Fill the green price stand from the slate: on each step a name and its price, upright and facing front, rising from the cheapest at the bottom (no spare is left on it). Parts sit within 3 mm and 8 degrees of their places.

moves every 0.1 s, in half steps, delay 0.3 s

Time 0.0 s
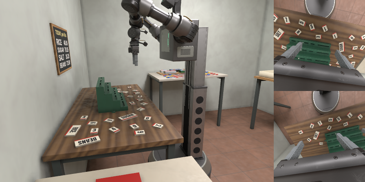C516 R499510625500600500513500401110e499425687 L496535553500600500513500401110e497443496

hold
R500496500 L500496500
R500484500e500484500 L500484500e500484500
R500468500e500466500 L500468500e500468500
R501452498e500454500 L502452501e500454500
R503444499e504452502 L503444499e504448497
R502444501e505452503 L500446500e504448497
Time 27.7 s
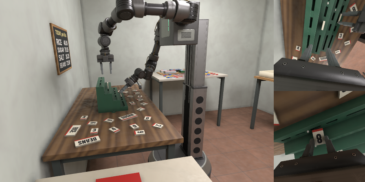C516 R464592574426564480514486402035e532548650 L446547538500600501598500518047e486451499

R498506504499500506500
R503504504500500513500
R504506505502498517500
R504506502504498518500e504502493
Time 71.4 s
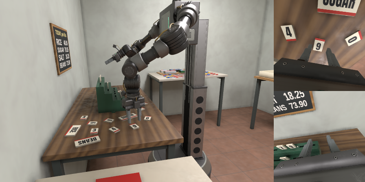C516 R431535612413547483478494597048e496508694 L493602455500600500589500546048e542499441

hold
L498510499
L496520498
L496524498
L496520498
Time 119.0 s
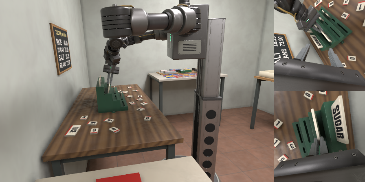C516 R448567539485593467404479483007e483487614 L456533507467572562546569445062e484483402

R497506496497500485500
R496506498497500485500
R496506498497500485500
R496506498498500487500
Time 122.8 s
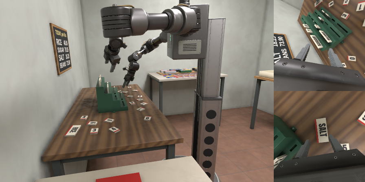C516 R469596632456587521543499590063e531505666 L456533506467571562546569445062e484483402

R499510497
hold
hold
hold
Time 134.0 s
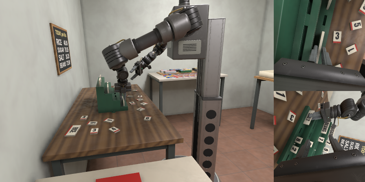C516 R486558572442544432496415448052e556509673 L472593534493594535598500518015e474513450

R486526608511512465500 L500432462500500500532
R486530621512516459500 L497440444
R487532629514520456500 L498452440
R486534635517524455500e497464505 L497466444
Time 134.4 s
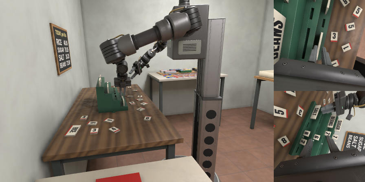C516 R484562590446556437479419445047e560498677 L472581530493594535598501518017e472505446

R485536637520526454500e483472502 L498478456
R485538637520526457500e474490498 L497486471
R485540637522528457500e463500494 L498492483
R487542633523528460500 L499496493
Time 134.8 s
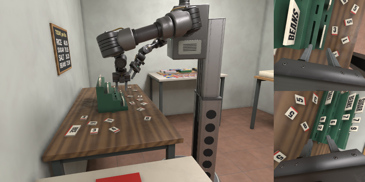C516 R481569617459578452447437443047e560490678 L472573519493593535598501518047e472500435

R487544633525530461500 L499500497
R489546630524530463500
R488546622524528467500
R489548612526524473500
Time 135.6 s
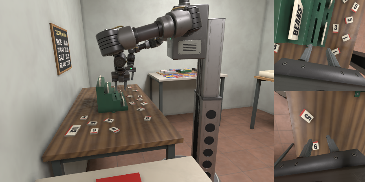C516 R477586669492599489408488462047e539496672 L471572517493594535598500518047e473499433

R491548547510506494500
R495544531
R497538519
R499528511
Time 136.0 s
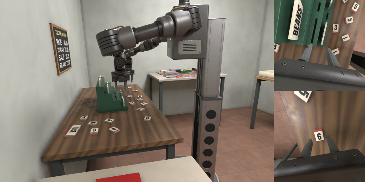C516 R475596683499600498404499471047e527501665 L471572517493594535598500518047e473499433

R500520504
R499510502
R498504499
hold
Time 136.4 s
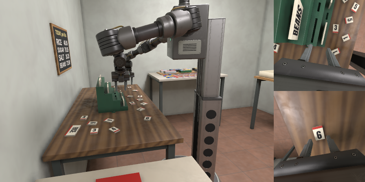C516 R475603685500600499404500471047e524505661 L471572517493594535598500518047e473499433

hold
hold
R501512498
R500524496503500499500
R500528496
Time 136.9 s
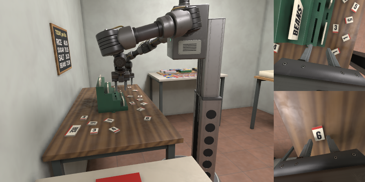C516 R475603685500600500404500470047e523505661 L471572517493594535598500518047e473499433

R498522499500500500480
R500512500
hold
hold
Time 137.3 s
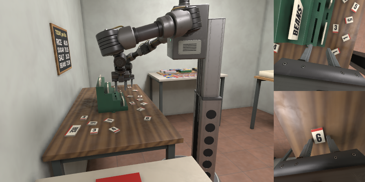C516 R475608685500600500404500470047e521509659 L471572517493594535598500518047e473499433

hold
R500492500
R500480500
R499462497
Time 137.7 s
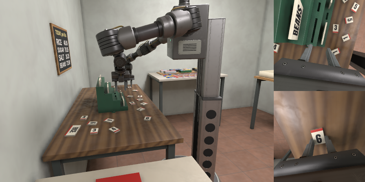C516 R475608685500600500404500470035e521509658 L471572517493594535598500518047e473499433

R500448491e521460529
R496440478499496502500
R492436464499490506500
R486440450498484512500
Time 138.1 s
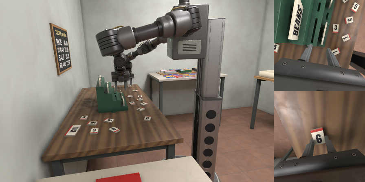C516 R475602684500600500404500470035e524504662 L471572517493594535598500518047e473499433

R485442438497476519500
R481446429498470526500
R478448421500464530500
R473448409502458535500
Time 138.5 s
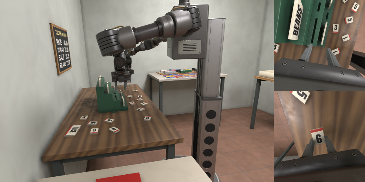C516 R472589675492600499409492460035e534497669 L471572517493594535598500518047e473499433

R467446399504452540500
R466448392508450545500
R464448384513446552500
R463450381519446555500e526500507
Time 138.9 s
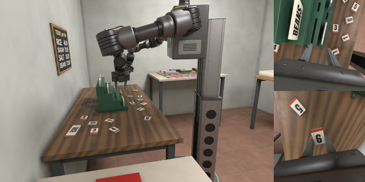C516 R467579657469595496428473436035e545493675 L471572517493594535598500518047e473499433

R459454379523448555500
R459460384527454552500
R462466392528460551500
R463470402529466549500
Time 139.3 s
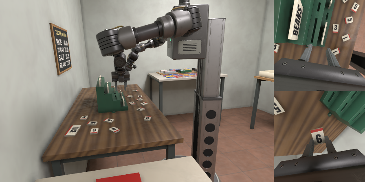C516 R459568633439579490469464412035e550494676 L472572517493594535598500518047e473499433

R467474408529470544500
R468480414528476542500
R468484418527480539500e468572463
R466490419528482537500
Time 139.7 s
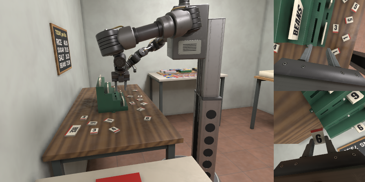C516 R452562613419557485503479402035e547503673 L471572517493594535598500518047e473499433

R464494422527486534500
R461504423524488531500
R460510430520492526500
R462520444513496518500
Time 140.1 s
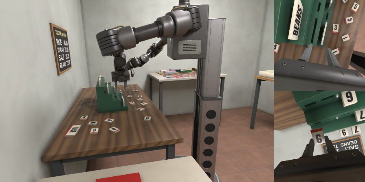C516 R445559596409538483518501402035e540518664 L471572517493594535598500518047e473499433

R467526460506498510500
R475522478
R485516490
Re490496497
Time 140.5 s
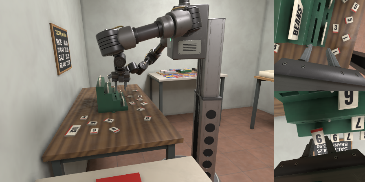C516 R437563584405527483521513403035e533532652 L471572517493594535598500518047e473499433

hold
hold
hold
R500502500
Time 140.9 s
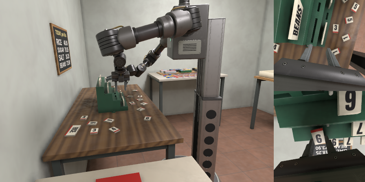C516 R435565583405527483521513403035e531532650 L471572517493594535598500518047e473499433

R500506500
R501510498
R501510498
R499508497
R497506496
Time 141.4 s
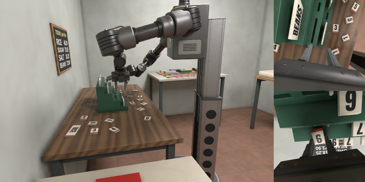C516 R435566583405527483521513403035e531533650 L471572517493594535598500518047e473499433

R498506495501500503500
R500506496499500506500
R504504497496500512500
R505504498492500516500
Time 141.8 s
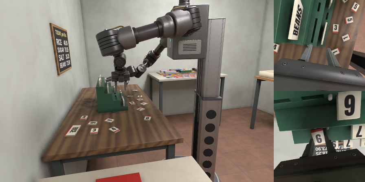C516 R435567582405527483521513403035e531534649 L471572517493594535598500518047e473499433

R507504499491502518500
R506504501489502517500
R505504503487502516500
R504506505484500517500
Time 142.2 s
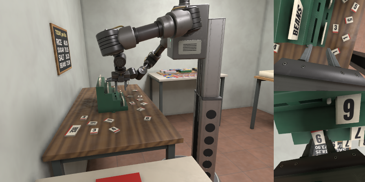C516 R435568582403518482520511403035e534538646 L471572517493594535598500518047e473499433

R504504505485500515500
R504504505487500511500
R503504504492500507510
hold
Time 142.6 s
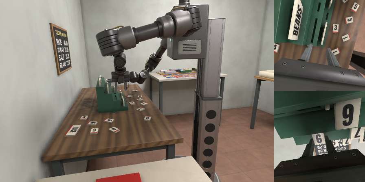C516 R437569583402505482519505402035e536543643 L471572517493594535598500518047e473499433

hold
hold
hold
hold
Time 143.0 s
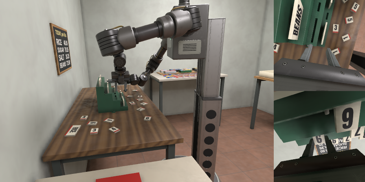C516 R437570583402500482518500402045e537544642 L471572517493594535598500518047e473499433

R508494502
R519490503
R535482507
R552478509
R576482515506492492500e537464555
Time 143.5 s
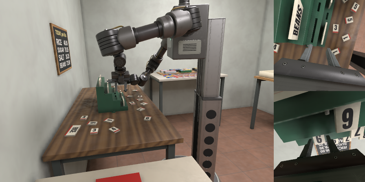C516 R438569584402500482518501402045e538544643 L471572517493594535598500518047e473499433

R592492514516480483503
R595506516525466475500
R595522513530454468500
R586530513532450469500
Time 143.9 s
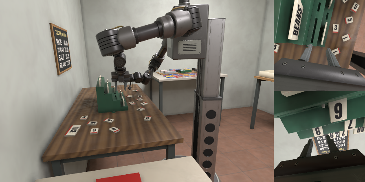C516 R450566586403504478522503402045e546537653 L471572517493594535598500518047e473499433

R578534511531450471500
R571536510529450470500
R569540511526450471500
R570542512524446472500
